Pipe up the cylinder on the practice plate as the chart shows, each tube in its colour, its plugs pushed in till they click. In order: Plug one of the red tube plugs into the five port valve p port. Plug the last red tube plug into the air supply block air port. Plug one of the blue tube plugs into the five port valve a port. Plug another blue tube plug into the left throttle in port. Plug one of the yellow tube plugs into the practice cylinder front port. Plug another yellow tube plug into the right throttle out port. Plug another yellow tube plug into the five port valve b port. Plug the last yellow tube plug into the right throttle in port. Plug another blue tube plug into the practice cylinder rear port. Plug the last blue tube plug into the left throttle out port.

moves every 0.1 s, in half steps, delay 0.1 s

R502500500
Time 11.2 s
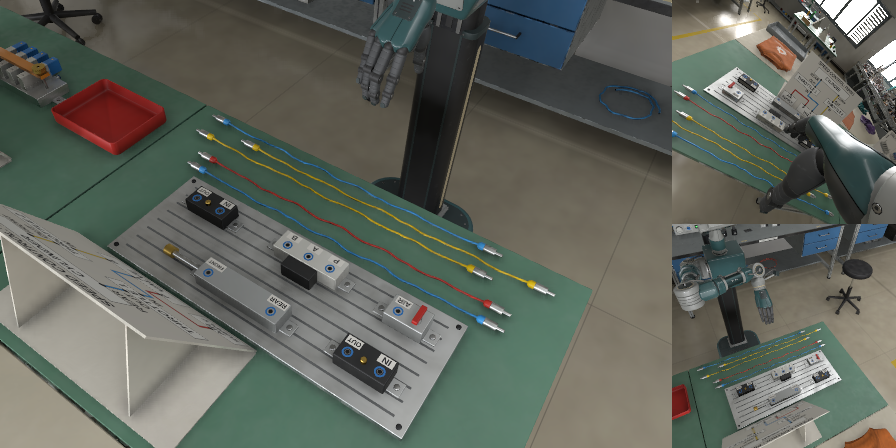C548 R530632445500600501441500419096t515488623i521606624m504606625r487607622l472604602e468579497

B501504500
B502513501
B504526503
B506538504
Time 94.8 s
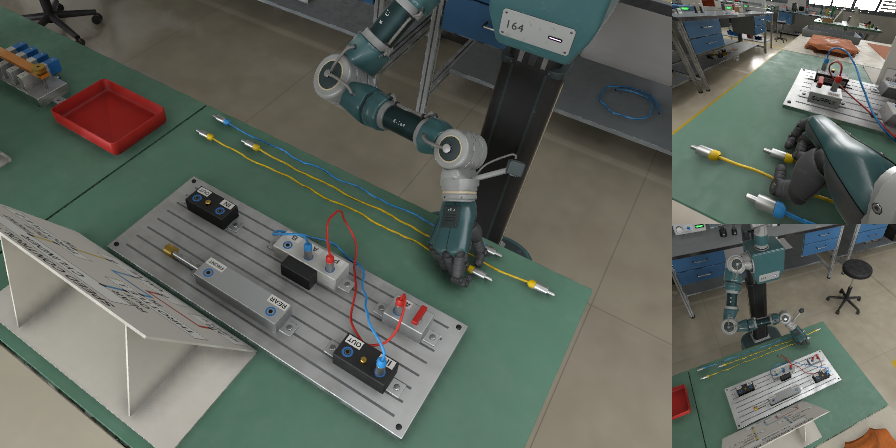C548 R566698397541587473445500417014t518526606i517567607m507543574r490540566l479539560e509666495

Ri501493498m500500497r500500497l501500497
Rt500507498i501495498m500500497r500500497
R502502502t500513496i502490496m500500497r500500497l501501497
R504502502t502520491i504483491m500500497r500500497
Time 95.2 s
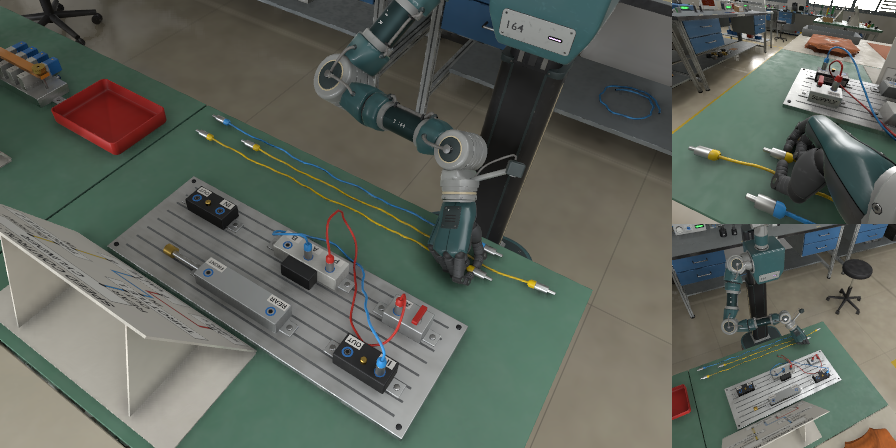C548 R566698397540588473444500417004t519533604i519560605m507543570r490540563l479539557e509666495

R504502502t502521489i504482490m500500497r500500497l500500498
R504502502t502521488i504480488m500500497r500500497l500500498
R504504504t502521487i505479487m500500497l500500498
Rt502521486i505478486m500500497r500501498l500501498
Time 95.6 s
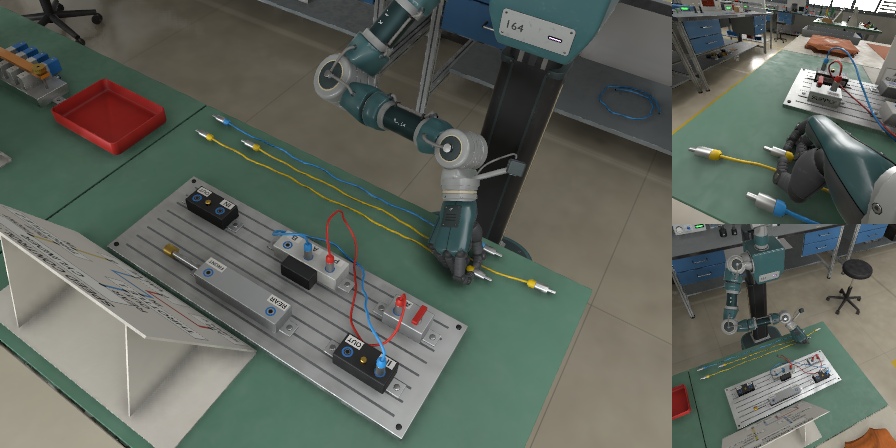C548 R566698397540587473444500417000t519537605i518560607m507544566r490540559l479540553e509666495

Ri505477485m500501498
hold
Rt502521485m500501499r500501499l500501499
hold
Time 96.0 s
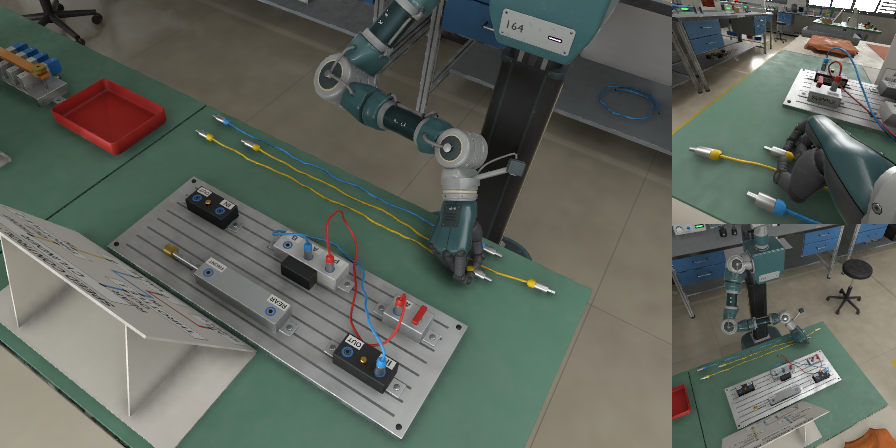C548 R566698397540588473444500417000t519538605i518560607m507544564r490541558l479540552e509666496

hold
Rt502521485r499501499
R504504502
hold
hold
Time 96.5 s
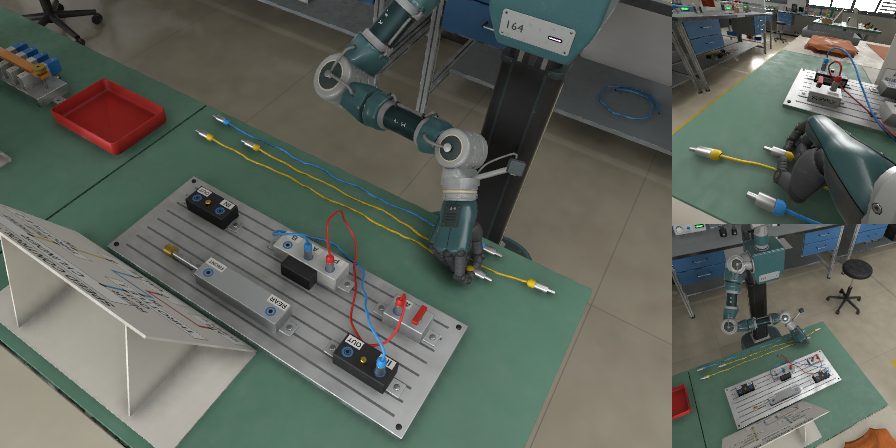C548 R567698398540588473444500417000t519538605i518560607m507545563r490542556l478541551e509666496

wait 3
R504490502500498500500t502520487i505478486r500501499l500501500
R502472502t501517490i504481489m500500499e486486491
R492444500500498504500t501514491i503483491r500501499e477474483
R480422499500496508500t501510494i503487494m500501498r500501499l500500499e471464479
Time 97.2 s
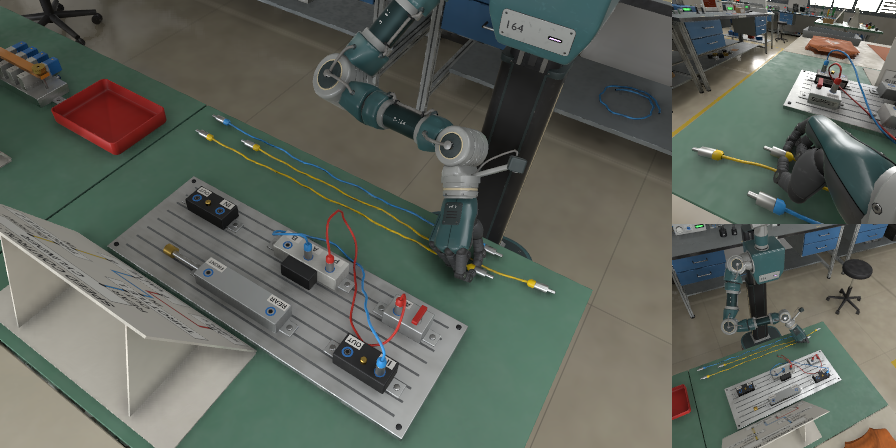C548 R567696398540587473445500416000t518538606i518560608m507545563r490543556l478542551e508665495

R460408498501490518500t500505496i501492496r500501498e459446474
R442404496501484530500t500505497i499493496r500501499e449430474
R428410493500480540500t501507496i499492496m500500501e447420478
R420422493500478544500t500505497i500495497r500500501
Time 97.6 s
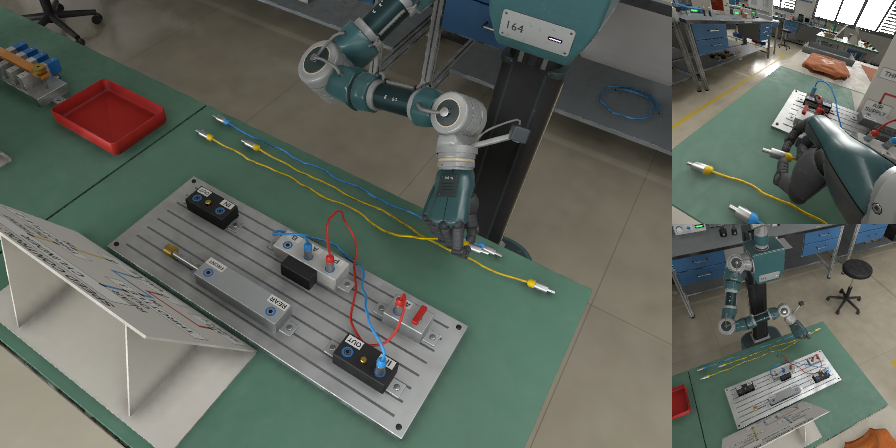C548 R558678397531592476451494413002t518536606i519559608m507546561r490543554l478542550e500654490

R412436492500476546500i501495498l501500501
R406448492502476546500
R400458490502476546500
R398466490500476544500t501506497i501494497
